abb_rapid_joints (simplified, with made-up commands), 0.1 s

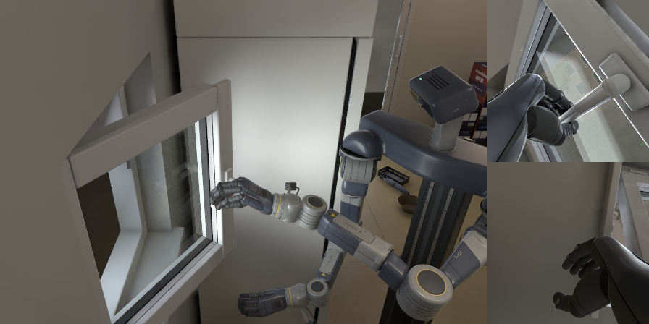R joints -35 -6 15 84 -82 -59 35, 474 -294 1024, 21 -87 -45, 96 11 24, 37, tips 15 21 124, 21 73 125, 4 73 125, -13 74 122, -28 75 109. L joints -11 86 -77 70 -13 -35 87, 575 -296 1492, 66 -62 -43, -31 29 -90, 7, tips 15 -37 124, 21 -54 126, 4 -64 125, -13 -67 121, -27 -55 109. Torso joints 821. Camera 1047 357 2081, -56 -66 -51, -76 65 0
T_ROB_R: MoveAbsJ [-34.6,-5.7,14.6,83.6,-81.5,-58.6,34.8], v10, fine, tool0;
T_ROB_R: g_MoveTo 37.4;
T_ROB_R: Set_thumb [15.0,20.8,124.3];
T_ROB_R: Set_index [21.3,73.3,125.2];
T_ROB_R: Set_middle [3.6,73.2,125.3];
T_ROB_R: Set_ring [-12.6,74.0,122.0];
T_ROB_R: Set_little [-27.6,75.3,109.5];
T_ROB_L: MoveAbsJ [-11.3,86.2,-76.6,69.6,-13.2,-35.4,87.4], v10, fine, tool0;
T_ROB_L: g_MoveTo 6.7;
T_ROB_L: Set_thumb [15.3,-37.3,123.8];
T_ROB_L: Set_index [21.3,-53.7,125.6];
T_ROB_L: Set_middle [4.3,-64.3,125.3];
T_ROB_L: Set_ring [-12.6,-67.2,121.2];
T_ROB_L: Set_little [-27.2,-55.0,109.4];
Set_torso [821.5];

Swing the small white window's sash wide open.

T_ROB_R: MoveAbsJ [-34.7,-5.7,14.5,83.7,-81.6,-58.7,34.8], v10, fine, tool0;
T_ROB_R: g_MoveTo 36.8;
T_ROB_R: Set_thumb [15.0,20.9,124.3];
T_ROB_R: Set_index [21.0,72.8,125.1];
T_ROB_R: Set_ring [-12.5,74.1,122.0];
T_ROB_R: Set_little [-27.6,75.4,109.4];
T_ROB_L: MoveAbsJ [-9.4,86.0,-76.5,71.3,-13.5,-34.0,87.2], v80, fine, tool0;
T_ROB_L: g_MoveTo 0.0;
T_ROB_L: Set_thumb [20.3,-73.3,103.8];
T_ROB_L: Set_index [19.3,-31.7,114.6];
T_ROB_L: Set_middle [4.3,-53.3,120.3];
T_ROB_L: Set_ring [-11.6,-62.2,120.2];
T_ROB_L: Set_little [-27.2,-55.8,109.4];
